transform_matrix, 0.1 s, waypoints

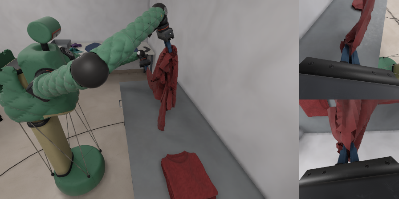R 810 -234 1536, 40 0 -92, -18 98 -8, 8. L 806 267 1160, 24 -77 -59, -97 -21 -12, 3. Base. Camera 488 -1086 1814, 20 79 -58, 98 -21 5
right matrix: -0.898 -0.184 0.400 0.810 -0.201 0.980 0.000 -0.234 -0.392 -0.080 -0.916 1.536; gripper: 0.008
left matrix: 0.032 -0.970 0.242 0.806 -0.604 -0.212 -0.769 0.267 0.797 -0.121 -0.592 1.160; gripper: 0.003
base: 0.000 0.000 0.000

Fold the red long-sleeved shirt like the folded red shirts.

right matrix: -0.917 -0.188 0.352 0.807 -0.200 0.980 0.001 -0.248 -0.345 -0.070 -0.936 1.501; gripper: 0.005
left matrix: 0.028 -0.991 0.133 0.807 -0.684 -0.116 -0.720 0.303 0.729 -0.071 -0.681 1.181; gripper: 0.004
